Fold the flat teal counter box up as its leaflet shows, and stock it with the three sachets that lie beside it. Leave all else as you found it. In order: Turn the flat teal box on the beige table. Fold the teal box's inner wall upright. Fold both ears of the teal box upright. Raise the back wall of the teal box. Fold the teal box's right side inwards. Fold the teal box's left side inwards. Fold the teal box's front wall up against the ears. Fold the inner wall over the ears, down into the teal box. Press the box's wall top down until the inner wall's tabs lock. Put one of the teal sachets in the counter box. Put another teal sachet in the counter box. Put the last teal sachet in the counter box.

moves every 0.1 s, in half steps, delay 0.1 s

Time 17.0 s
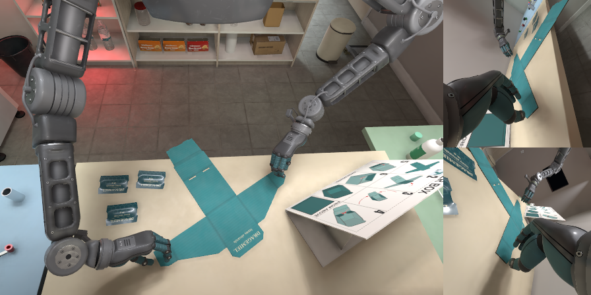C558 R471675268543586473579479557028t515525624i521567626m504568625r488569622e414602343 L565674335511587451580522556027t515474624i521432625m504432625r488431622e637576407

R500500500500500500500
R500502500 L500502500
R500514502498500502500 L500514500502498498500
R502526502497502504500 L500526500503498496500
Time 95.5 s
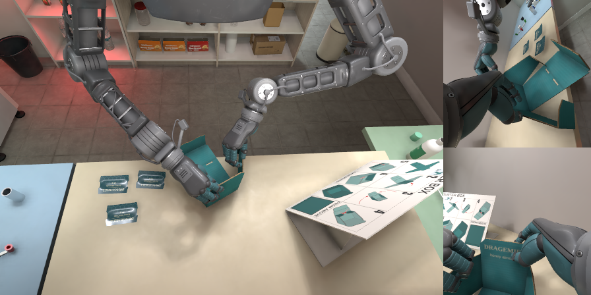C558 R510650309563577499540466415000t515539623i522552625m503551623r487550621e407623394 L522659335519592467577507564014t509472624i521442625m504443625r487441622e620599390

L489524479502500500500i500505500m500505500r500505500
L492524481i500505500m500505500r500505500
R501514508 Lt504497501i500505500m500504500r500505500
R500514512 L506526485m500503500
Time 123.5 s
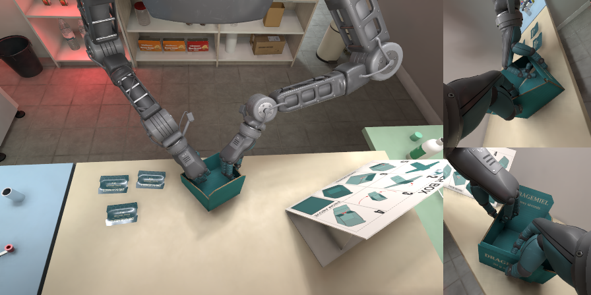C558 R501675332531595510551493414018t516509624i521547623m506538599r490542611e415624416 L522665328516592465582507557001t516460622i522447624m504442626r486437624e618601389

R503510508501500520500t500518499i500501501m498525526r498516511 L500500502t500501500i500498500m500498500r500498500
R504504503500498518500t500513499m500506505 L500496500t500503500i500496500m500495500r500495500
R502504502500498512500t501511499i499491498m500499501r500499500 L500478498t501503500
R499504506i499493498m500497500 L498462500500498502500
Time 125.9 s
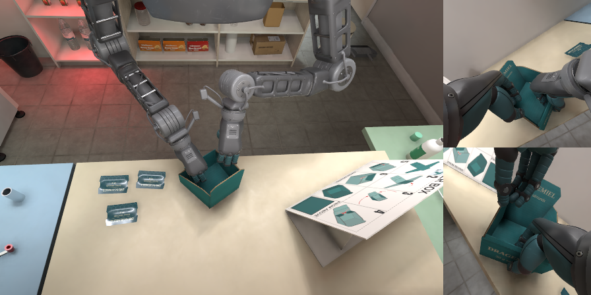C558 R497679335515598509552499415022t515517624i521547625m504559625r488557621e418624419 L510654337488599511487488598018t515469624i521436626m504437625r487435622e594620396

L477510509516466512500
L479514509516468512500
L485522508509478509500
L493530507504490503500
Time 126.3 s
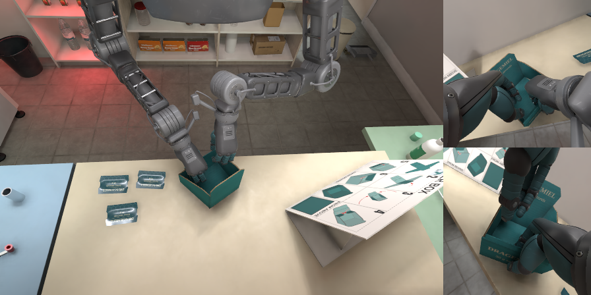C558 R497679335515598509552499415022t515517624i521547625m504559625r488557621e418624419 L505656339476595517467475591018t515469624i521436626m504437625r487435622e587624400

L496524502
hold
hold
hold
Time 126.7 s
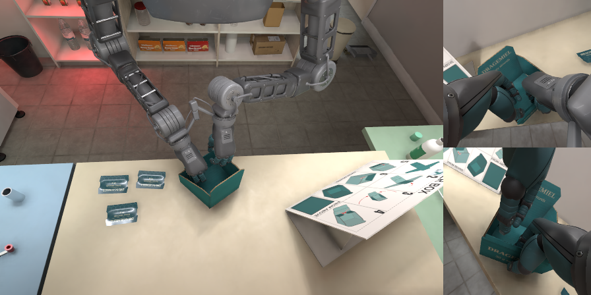C558 R497679335515598509552499415022t515517624i521547625m504559625r488557621e418624419 L505660340475595517466474590018t515469624i521436626m504437625r487435622e586624401

hold
hold
L500498500
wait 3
L489504509500488500500t500496500i500507500m500505500r500506500
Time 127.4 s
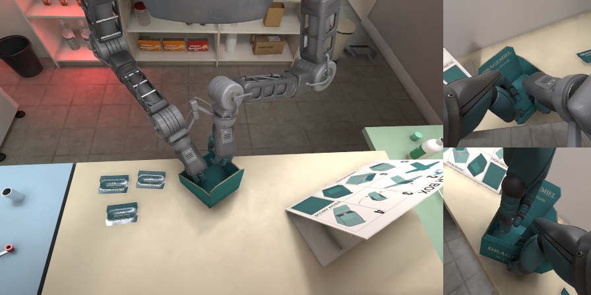C558 R498679335515598509552499415022t515517624i521547625m504559625r488557621e418624419 L505660339475595517465475590017t515469624i521437626m504437626r487436622e586624401

L480508519500480500500e475510511
L482512518500484500500t500496500i500507499m500506499r500506499e481508508
L495512507t500496500i500507499m500506499r500506499
R498506502 L500512502t500496500i500506500m500505500r500506500
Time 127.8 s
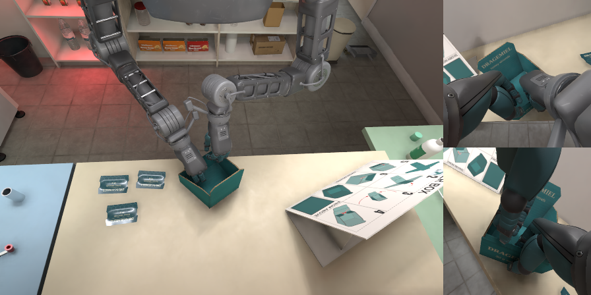C558 R497679335515598509552500415022t515517624i521547625m504559625r488557621e418624419 L502662342473595515457475587003t515464624i521446625m504445625r487444621e583625402

L500512500t500496500m500504500
L500518502t500496500i500503500m500504500r500504500
L500522500t500496500
L500522502t500498500m500499500
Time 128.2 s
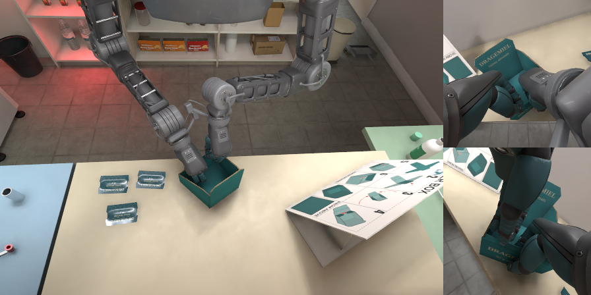C558 R497679335515598509552500415022t515517624i521547625m504559625r488557621e418624419 L502664342473595514457475587000t515461625i521449626m504449625r487449621e583625403

L502522502t501486495i499509496m500503498
L502528504t503473487i498516492m500507496
L502530504t505464481i498522489m501510495r500504500
L504530503
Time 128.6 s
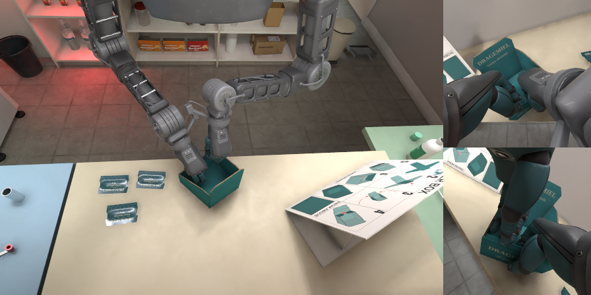C558 R497679335515598509552500415021t515517624i521547624m504559625r488557621e418624419 L501665341472595514458474587000t514459624i522453624m505452623r487451622e583625403

Lt505469485i496517492m500505498
Lt504474488i498514493m499504498
Lt504479491i499511495m499502499
Lt503484494i499508497m500501500
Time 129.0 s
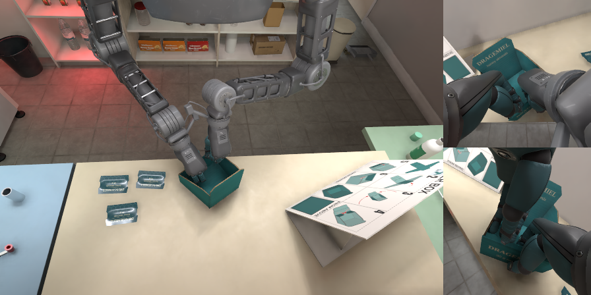C558 R497680335515598509552500415020t515518624i520546624m504559625r488557621e418624420 L501665341472595515458474587000t514460624i521454624m504452623r487453621e583625403

Lt502490497i499504499m500499501
Lt502493498i499502499
hold
Rt500502500 Lm500499500
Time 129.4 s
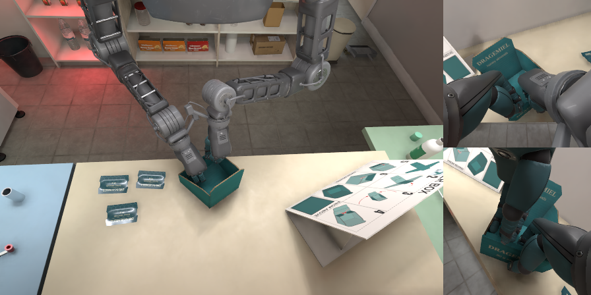C558 R497680335515598509552500415019t515518624i520545624m504559625r488557621e418624420 L502665341472595515457474587000t514461624i522452625m504451624r487454621e583625403

Rt500501500i500501500
Rt500499500m500501500r500501500
Rt500497500i500504502m500504500r500504500
Rt500495500i500510503m500506500r500506500
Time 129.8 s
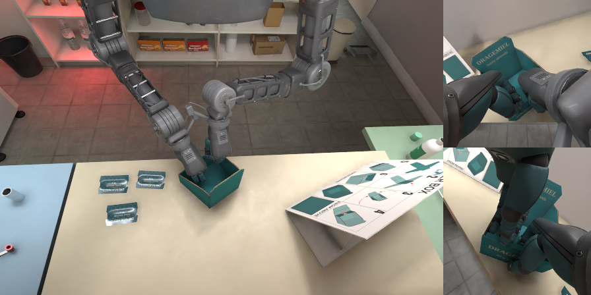C558 R497680335515598509552500415022t515516624i520545624m504561625r488559621e418624420 L502665341472595514457474587000t514461624i522452625m504451624r488454621e583625403

Ri500519502m500508500r500510500
Rt500501500i500519501r500509500
Rt500507500i501516500
Rt500510500i501508499
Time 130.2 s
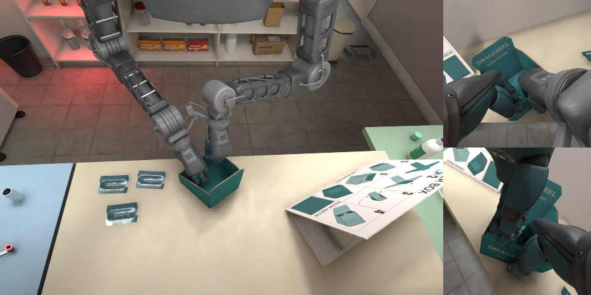C558 R497680335515598509552500415036t515517624i521568626m504569625r488570621e418624420 L502665341472595514457474587000t514461624i522452625m504451624r488454621e583625403

R500498502
R500494502t500508500i500501500
R500480500t500508499
R502464500t500509499
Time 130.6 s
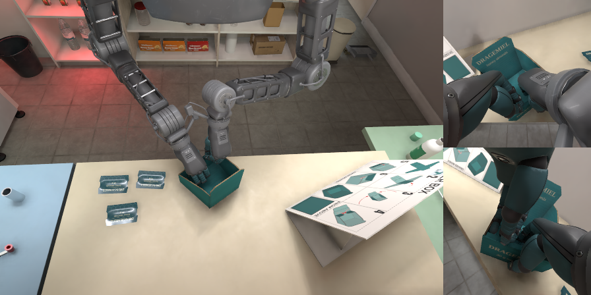C558 R497677336515598509552500415034t515520625i521570625m504569625r488570621e417624420 L502665341472595514457474587000t514461624i522452625m504451624r488454621e583625403

R500452498498498496500
R500446498495496493500t501509499
R496434497490492487500t501510499
R493424493490490483500
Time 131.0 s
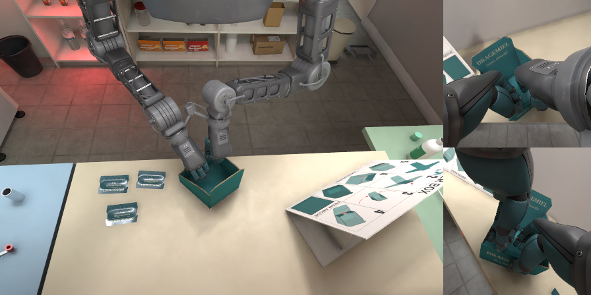C558 R496666336520598506555493417033t514521625i521570626m504569625r488570621e413623420 L502665341472595514457474587000t514461624i522452625m504451624r488454621e583625403

R475432475494492481500t501511498
R456448457499492478500t501508498
R434472442503492475500t500497500
R423488431507494475500t500494501
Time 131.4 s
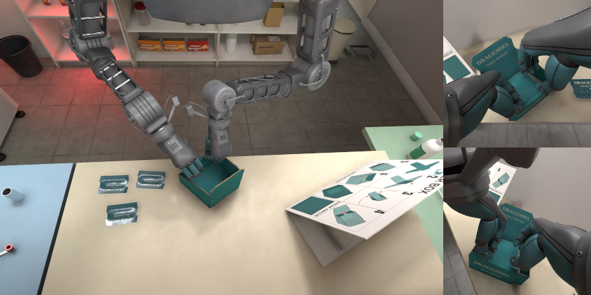C558 R487657326535593507558484420026t515529624i521570626m504569625r488570621e400619413 L502665341472595514457474587000t514461624i522452625m504451624r488454621e583625403

R426508427511494472500e433468436
R443528433510494470500
R476554451511496472500
R504572471509498477500t500499500
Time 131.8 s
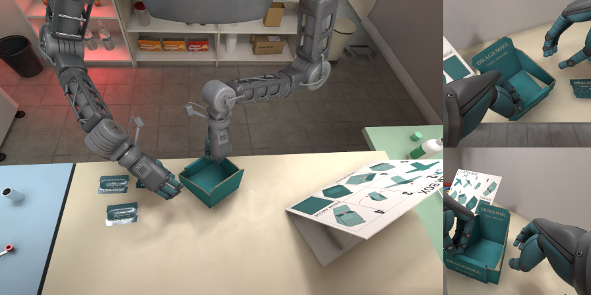C558 R479664314551584515558479421029t515525624i521570626m504569625r488570621e391615400 L501665341472595514457474587000t514461624i522452625m504451624r488454621e583625403

R530568494506498483500
R535550510503498492500
R537530523501498496500
R534518526
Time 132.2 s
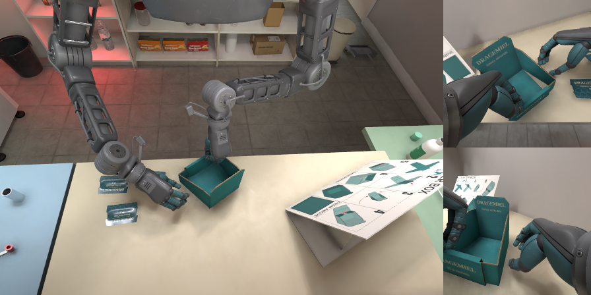C558 R486673316557580518557477422030t515524624i521570626m504569625r488570621e397619399 L502665341472595514457474587000t514461624i522452625m504451624r488454621e583625403

R529510524
R525502521
R518502516
Rt502500500
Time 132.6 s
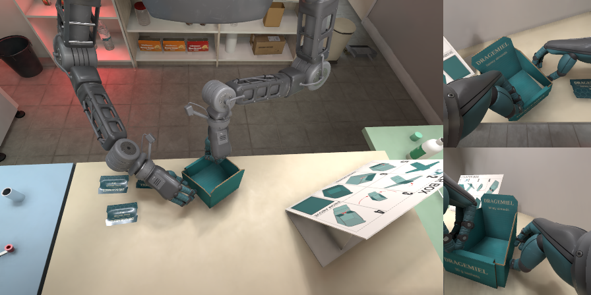C558 R489674318557581517557476421030t514524624i520569625m504569625r488570621e399620400 L502665341472595514457474587000t514461624i522452625m504451624r488454621e583625403

hold
Ri501500500
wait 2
R505502509502502500500
R507502511502504500500
R510500513502506500500
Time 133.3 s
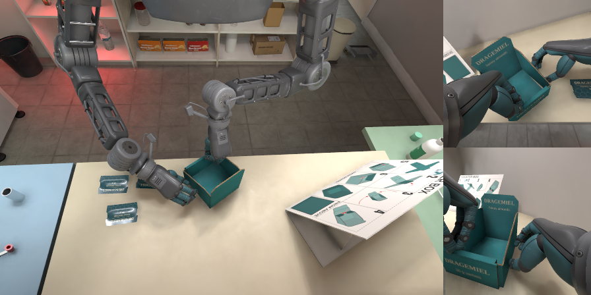C558 R490674319557580516555477420030t515524624i521569625m504569625r488570621e399620402 L502665341472595514457474587000t514461624i522452625m504451624r488454621e583625403

R510500513500506500500
R510502513500504500500
R507502511500504500500
Ri501499500
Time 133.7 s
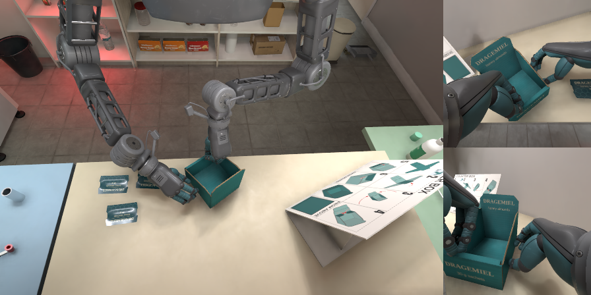C558 R490674319558581513552476418030t515524624i521570625m504569625r488570621e400620404 L502665341472595514457474587000t514461624i522452625m504451624r488454621e583625403

R505500509
hold
hold
R490492497t500496500i501501500m500504500r500503500
R474476489502498502500i502502500
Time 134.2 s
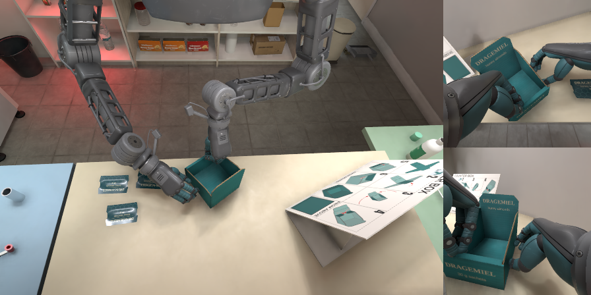C558 R490673320558581513552476418031t515524624i521570625m504570625r488571621e400620404 L502665341472595514457474587000t515461624i522452625m504451624r488454621e583625403

R460446489498498512500i501502500
R464422503493498523500i499501500e465480512
R495428537490498530500e490492535
R530450565490498532500
